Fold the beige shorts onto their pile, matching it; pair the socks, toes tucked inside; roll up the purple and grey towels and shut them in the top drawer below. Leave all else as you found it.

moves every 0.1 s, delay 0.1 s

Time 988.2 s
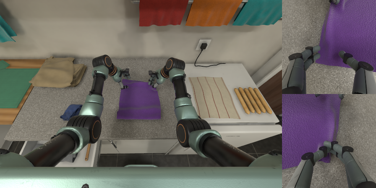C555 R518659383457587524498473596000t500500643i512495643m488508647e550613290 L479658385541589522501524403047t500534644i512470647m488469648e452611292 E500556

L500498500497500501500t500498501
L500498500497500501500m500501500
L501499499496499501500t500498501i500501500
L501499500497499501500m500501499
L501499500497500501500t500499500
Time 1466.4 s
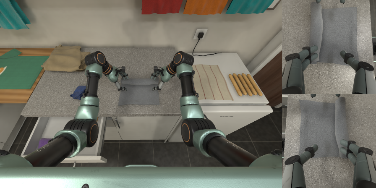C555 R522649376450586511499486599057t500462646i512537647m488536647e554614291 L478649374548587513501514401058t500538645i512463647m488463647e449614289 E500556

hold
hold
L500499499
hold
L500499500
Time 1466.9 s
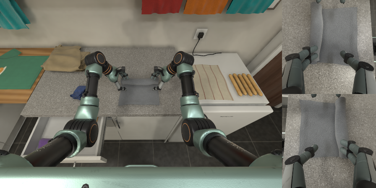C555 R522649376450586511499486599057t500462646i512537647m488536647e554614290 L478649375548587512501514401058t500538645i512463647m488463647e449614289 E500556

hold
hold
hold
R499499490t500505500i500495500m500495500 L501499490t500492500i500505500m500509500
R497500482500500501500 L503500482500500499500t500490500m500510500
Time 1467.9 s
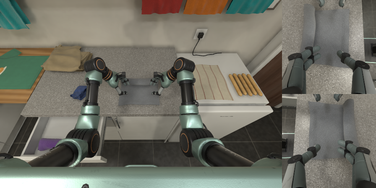C555 R520651365449585511498486599041t500470646i512529647m488528647e552620280 L480650364549586513502514401039t500528645i512471647m488472647e451621279 E500556

R497504479t500502500i500498500m500498500 L504505480499500499500i500501500
R498506479499499501500t500505499i500496499m500496499 L503506479
R499507480t500498500i500501500m500502500 L502507480500500499500
R499510481500499501500m500502500 L501510482500500499500
R499512485t500497501i500502501 L500512485
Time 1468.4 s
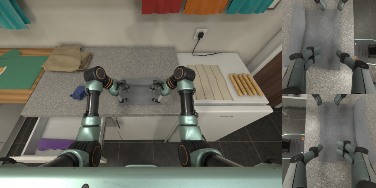C555 R519654354447585509497487599034t500474645i512525646m488525646e551624271 L481654354551585512503513401038t500528645i512473647m488473647e453625269 E500556

R500512490 L500512489
R500509494 L500509494
R501505497
L500501499
hold
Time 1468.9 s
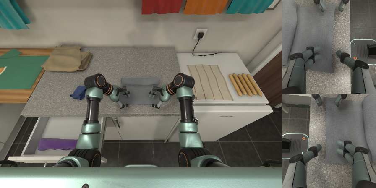C555 R519659351447584509497487599038t500472646i512527647m488527646e551625267 L482659351551585512503512401038t500528645i512473647m488473647e453626266 E500556

hold
hold
hold
R499499500
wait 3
R500502499500501501500 L500501499
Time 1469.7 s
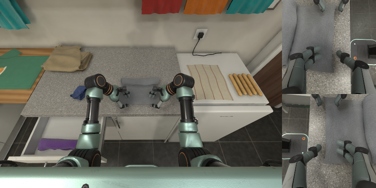C555 R519659351447584509497487599038t500472646i512527647m488527646e551625267 L482659351551585512503512401038t500528645i512473647m488473647e453626266 E500556

R500504499 L499503499
R500506499 L499506499499501501500
R499507499500501500500 L499508499
R499509499 L500509499500501501500
R500509499 L500509499
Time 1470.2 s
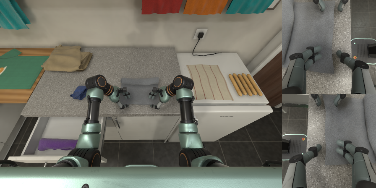C555 R518663351446584510499488599038t500472646i512527647m488527646e551625266 L481663351550586511502512401038t500528645i512473647m488473647e452626266 E500556

R500506499 L500507499
R500504499 L500504499
hold
R500502499500501499500 L500501499m500501500
Lt500501500
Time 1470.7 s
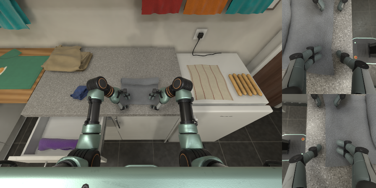C555 R518664352447584510499488599038t500472645i512527647m488527646e551626267 L481664351550586511501512401037t500527645i512473647m488472647e452626266 E500556

hold
Rt500504500i500495500m500496500 Lt500496500i500504500m500505500
R500502501501500500500t500505500 L500501500i500505500m500506500
R500502502502500500500i500495500m500496500 L500501502501500500500i500505500
R500502502502500500500t500505500i500495500m500496500 L500501502502500500500t500495500i500505500m500506500
R500502502502500500500t500505500i500495500m500496500 L500501502502500500500i500505500m500506500
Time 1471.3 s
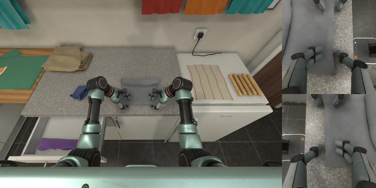C555 R518664352447584511499486599030t500476645i512522647m488524646e551626267 L481664352550586512501513401029t500524645i512478647m488477647e452626266 E500556

R500502503503500500500i500495500m500496500 L500501502503500500500t500496500i500505500m500506500
R500502503504499500500t500504500i500495500m500496500 L500501502503500500500t500496500i500505500m500506500
R500502502504499500500t500504501i500495500m500497501 L500501502503500500500t500496500i500505500m500506500
R501502502504500500500t500504501i500495500m500497501 L500501502503500500500t500496501i500505500m500506500
R501502502505500500500t500504501i500495500m500496501 L500501501504500500500t500496501i500505500m500506500
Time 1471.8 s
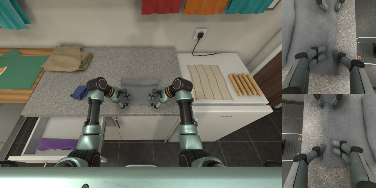C555 R518664354446583515499481598016t500483645i512515647m488518646e551626266 L481664354550585517501519402015t500517645i512485647m488484647e452626265 E500556

R500502502505500500500t500505500i500494500m500495500 L500501501505500500500t500495500i500505500m500506500
R500502503t500506500i500494500m500495500 L500501502t500494500i500505500m500507500
R500502503t500505500i500494500m500495500 L500501503t500494500i500506500m500507499
R500501502t500505500i500494500m500495500 Lt500495500i500506500m500507499
Rt500506500i500494500m500496501 Lt500494500i500506500m500507500
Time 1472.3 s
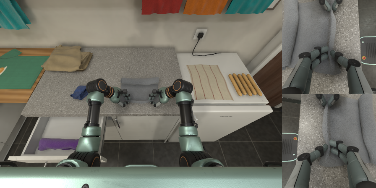C555 R518664355446582520499476597002t500490646i512507647m488511646e551626265 L481664355550584521501524403001t500510646i512492647m488492647e452626264 E500556

Rt500507499i500493499m500496500 Lt500494499i500506499m500501499
Rt500502499i500494499m500495500 Lt500497499i500504499m500503499
R500502500t500508496i500494497m500495498 L500502499500500500500t500491496i500507497m500508497
Rt500514493i500489494m500491496 Lt500485493i500511495m500514495
Rt500520490i500485492m500487494 Lt500481490i500514493m500517493
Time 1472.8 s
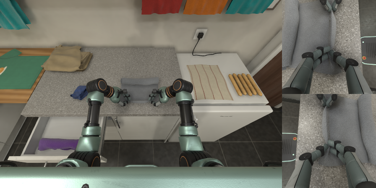C555 R518664356446582520499475597000t500490647i512504648m488509647e551626265 L481664355550584522501525403000t500508646i512497647m488492647e452627264 E500556

R500499499t500521490m500486494 L500499499m500516493
R500495499 L500495500
R501491500500500500500 L500491501i500509495
R500487501501500501500 L500487501501500500500
R500486501502500501500i500492496 L500485500503500499500
